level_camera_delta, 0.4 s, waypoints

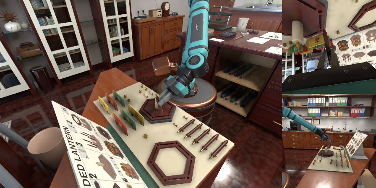R 64 407 499, -74 60 -30, 38 0 -93, 13. Base. Camera 546, -3 58 81, 100 5 0

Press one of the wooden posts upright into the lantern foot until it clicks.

R476511509489505528487
